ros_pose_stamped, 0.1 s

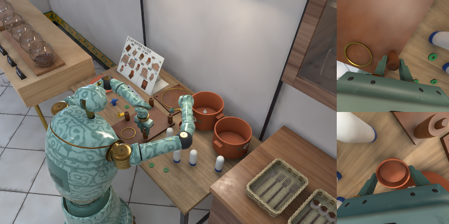R 656 -250 76, 1 0 -100, 65 76 0, 84. L 453 -91 81, 0 0 -100, 8 -100 0, 32. Base. Camera -324 -934 1429, 53 45 -72, 63 -77 -1
right_pose: {position: {x: 0.6563, y: -0.2504, z: 0.0756}, orientation: {x: 0.345, y: 0.939, z: 0.000, w: 0.003}}
right_gripper: {position: 0.0845}
left_pose: {position: {x: 0.4530, y: -0.0908, z: 0.0807}, orientation: {x: 0.999, y: 0.038, z: -0.001, w: 0.002}}
left_gripper: {position: 0.0324}
base: {forward: 0.0000, left: 0.0000, turn_left: 0.000}

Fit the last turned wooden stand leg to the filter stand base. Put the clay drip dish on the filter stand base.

right_pose: {position: {x: 0.6564, y: -0.2502, z: 0.0757}, orientation: {x: 0.345, y: 0.939, z: 0.000, w: 0.003}}
right_gripper: {position: 0.0697}
left_pose: {position: {x: 0.4536, y: -0.0909, z: 0.0731}, orientation: {x: 0.999, y: 0.038, z: 0.000, w: 0.003}}
left_gripper: {position: 0.0214}
base: {forward: -0.0001, left: -0.0002, turn_left: 0.000}
